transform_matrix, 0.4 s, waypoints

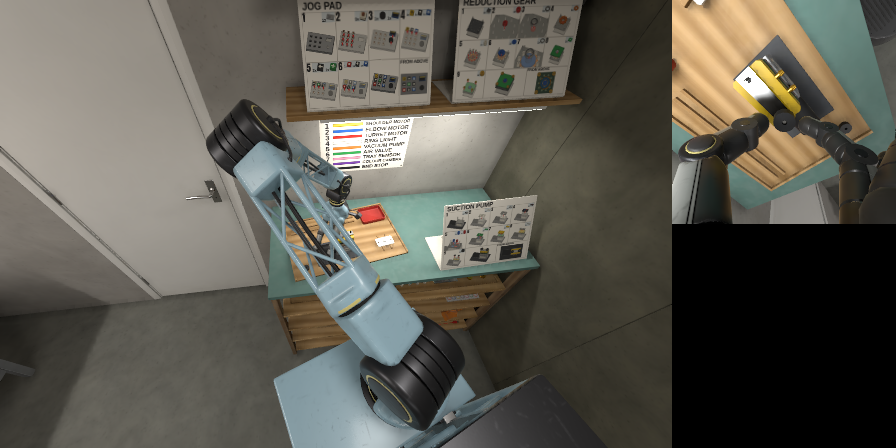R 664 -154 1035, -1 0 -100, -60 80 1, 34, tips 0 -30 176, 30 125 157, 0 28 178, -30 125 157. Camera 11 169 1917, 59 -29 -75, -44 -90 0
matrix: -0.798 -0.602 -0.006 0.664 -0.602 0.798 0.002 -0.154 0.003 0.006 -1.000 1.035; gripper: 0.034; thumb: 0.000 -0.030 0.176; index: 0.030 0.125 0.157; middle: 0.000 0.028 0.178; ring: -0.030 0.125 0.157

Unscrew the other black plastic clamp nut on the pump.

matrix: -0.798 -0.603 -0.004 0.664 -0.603 0.798 0.002 -0.153 0.002 0.004 -1.000 1.031; gripper: 0.030; thumb: 0.000 -0.026 0.176; index: 0.030 0.124 0.156; middle: 0.000 0.026 0.179
